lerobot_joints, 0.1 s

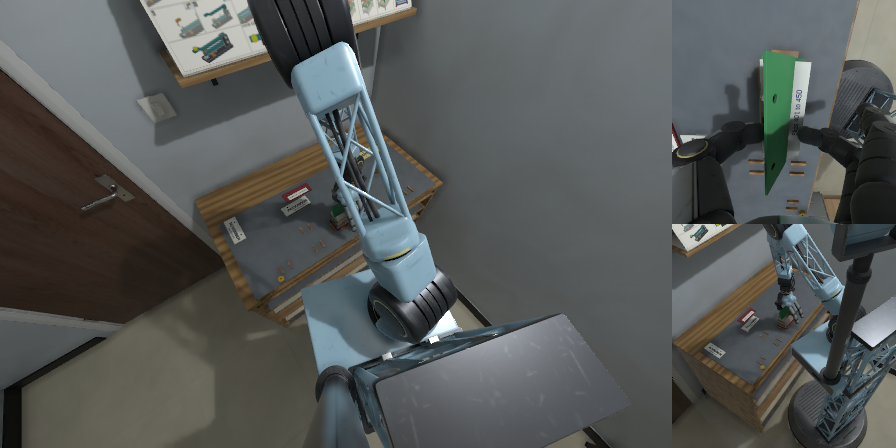R joints -23 39 -28 132 55 21 109, 528 -14 907, 0 0 -100, -95 -32 0, 38, tips 0 -34 158, 30 102 173, 0 27 159, -30 101 173. Torso joints 601. Base. Camera 4 184 1736, 48 -14 -86, -28 -96 0
{"j1.pos": -23.2, "j2.pos": 39.1, "j3.pos": -28.2, "j4.pos": 131.9, "j5.pos": 55.0, "j6.pos": 21.1, "j7.pos": 108.7, "grip.pos": 25, "thumb_x.pos": 0.0, "thumb_y.pos": -34.1, "thumb_z.pos": 158.1, "index_x.pos": 30.3, "index_y.pos": 101.5, "index_z.pos": 172.9, "middle_x.pos": 0.0, "middle_y.pos": 26.8, "middle_z.pos": 158.7, "ring_x.pos": -30.3, "ring_y.pos": 101.4, "ring_z.pos": 172.9, "t1.pos": 601.3, "forward.pos": 0.0, "left.pos": 0.0, "turn_left.pos": 0.0}

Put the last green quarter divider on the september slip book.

{"j1.pos": -23.3, "j2.pos": 38.9, "j3.pos": -28.3, "j4.pos": 132.0, "j5.pos": 55.0, "j6.pos": 21.2, "j7.pos": 108.8, "grip.pos": 33, "thumb_x.pos": 0.0, "thumb_y.pos": -39.1, "thumb_z.pos": 161.1, "index_x.pos": 30.3, "index_y.pos": 121.5, "index_z.pos": 159.9, "middle_x.pos": 0.0, "middle_y.pos": 36.8, "middle_z.pos": 163.7, "ring_x.pos": -30.3, "ring_y.pos": 117.4, "ring_z.pos": 162.9, "t1.pos": 601.4, "forward.pos": 0.1, "left.pos": 0.0, "turn_left.pos": 0.0}
